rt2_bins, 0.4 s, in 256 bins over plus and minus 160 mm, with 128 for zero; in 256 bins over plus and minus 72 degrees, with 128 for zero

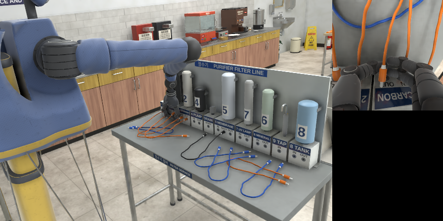R 814 152 38, 9 20 -98, -19 97 18, 0, tips 0 -11 159, 15 7 160, -15 8 160. Camera -225 -1323 788, 52 77 -36, 81 -59 -8

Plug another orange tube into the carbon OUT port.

0 120 125 136 121 132 123 254 128 133 124 128 122 125 128 123 125
